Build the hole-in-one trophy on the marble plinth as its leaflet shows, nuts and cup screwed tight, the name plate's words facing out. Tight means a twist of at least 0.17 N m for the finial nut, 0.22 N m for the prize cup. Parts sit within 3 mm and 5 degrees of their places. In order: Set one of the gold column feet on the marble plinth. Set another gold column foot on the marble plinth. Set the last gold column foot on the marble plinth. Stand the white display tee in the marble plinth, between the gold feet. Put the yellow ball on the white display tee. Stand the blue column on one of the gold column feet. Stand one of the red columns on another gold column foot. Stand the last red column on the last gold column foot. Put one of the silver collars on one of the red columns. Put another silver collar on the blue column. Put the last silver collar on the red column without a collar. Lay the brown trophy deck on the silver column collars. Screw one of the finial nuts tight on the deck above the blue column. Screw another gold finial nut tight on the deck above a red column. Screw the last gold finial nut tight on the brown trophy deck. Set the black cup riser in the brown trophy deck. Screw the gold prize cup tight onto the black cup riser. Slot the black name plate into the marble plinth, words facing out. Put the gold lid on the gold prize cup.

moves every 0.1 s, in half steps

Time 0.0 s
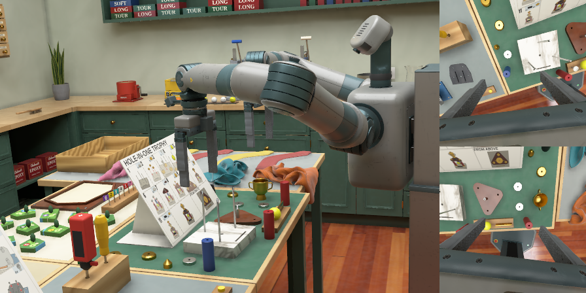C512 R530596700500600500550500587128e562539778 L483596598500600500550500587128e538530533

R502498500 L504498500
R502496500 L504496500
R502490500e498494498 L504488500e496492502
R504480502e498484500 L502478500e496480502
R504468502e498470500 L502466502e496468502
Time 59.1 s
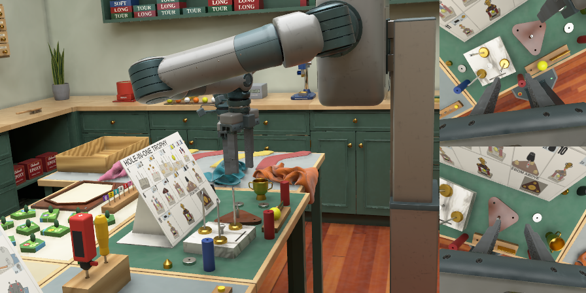C512 R503617690500600500515500599056e535525765 L515604646500600500565501576059e462527581

L622578600500522500500
L606602587502518500500
L580626564502514498500
L555632543502510498500
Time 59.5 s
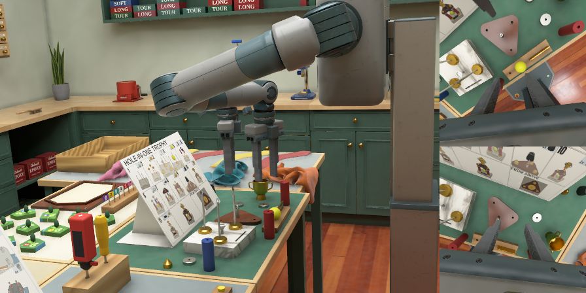C512 R503617690500600500515500599056e535525765 L532618661500600499573501568059e471541605

L530614522e538572515
L515586509
L506550501
hold
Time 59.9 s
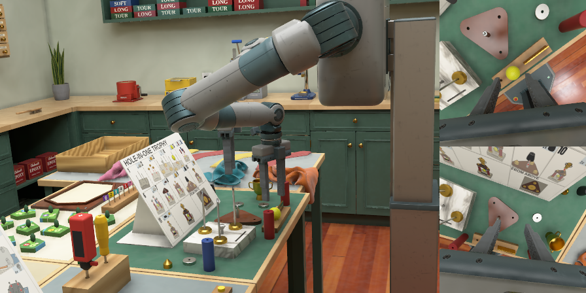C512 R503617690500600500515500599056e535525765 L536634664500600499575500566059e476551607

hold
hold
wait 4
L501500496
hold
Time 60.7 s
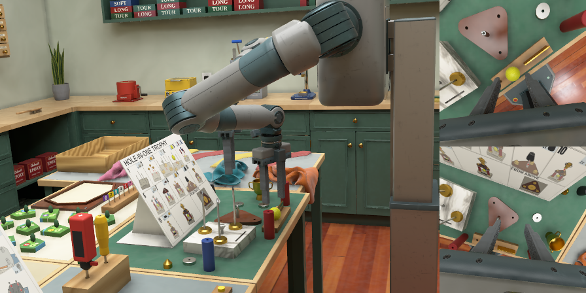C512 R503617690500600500515500599056e535525765 L536635664500600500575500566059e477551607

hold
L500516498
L500534498
L500558498
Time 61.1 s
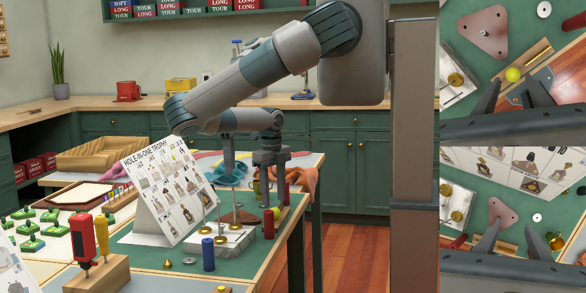C512 R503617690500600500515500599056e535525765 L536638664500600500575500566059e477553606

L500568498
L502562498
L502546498
L502526498e504508499
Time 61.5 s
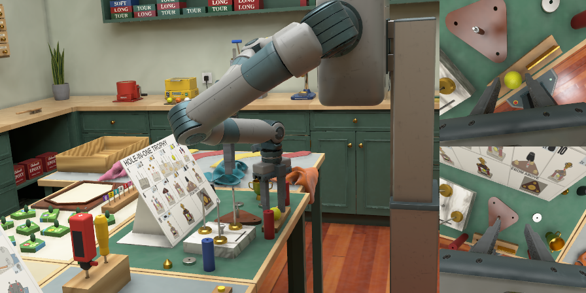C512 R503617690500600500515500599056e535525765 L536648664500600500575500566059e480558605

hold
hold
L500500498
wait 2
L500498498500500500460
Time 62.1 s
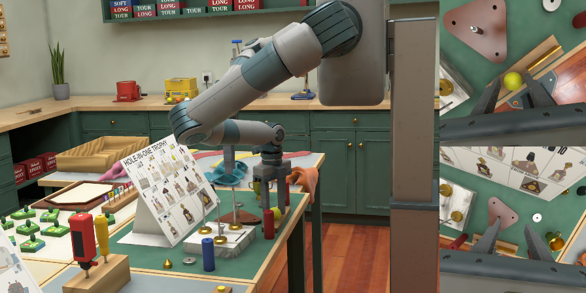C512 R503617690500600500515500599056e535525765 L536649664500600500575500566059e480558605

L500498498500500500460
L500498498500500500460
L502498498500500500490
L503486496500500502490
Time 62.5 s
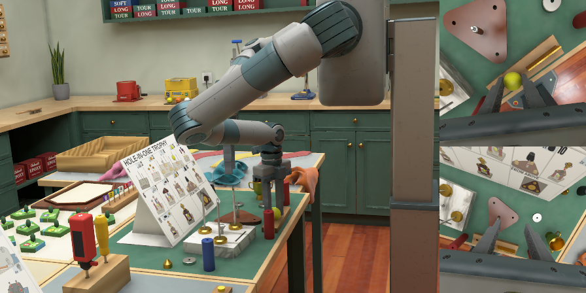C512 R503617690500600500515500599056e535525765 L536649664500600500575500566041e480558605

L501464496502500502490
L497426493
L488384488500498500500e460434495
L472356474500496498500e448410482
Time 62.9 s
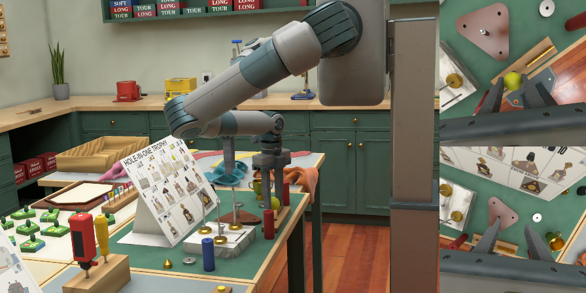C512 R503617690500600500515500599056e535525765 L535637663499600501574500567041e477554605

L453344457498492500500
L434352439498490500500
L415366421498486500500
L399384408500484500500
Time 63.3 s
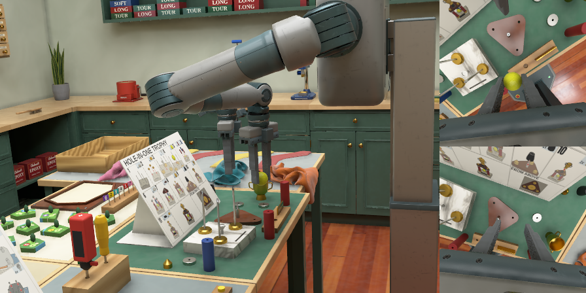C512 R503617690500600500515500599056e535525765 L524614654500600500571500571041e468538596

L385402397500480500500
L378428390500480500500e470412323
L373460387498478500500e486428314
L385512397498480500500
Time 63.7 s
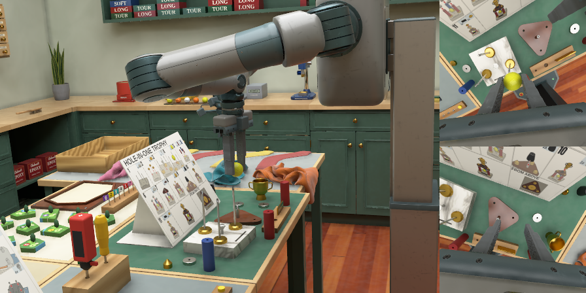C512 R503617690500600500515500599056e535525765 L505604637500600500562500578041e462524570

L408574418500484500500
L439622444500490502500
L467646469
L486636485e524578492
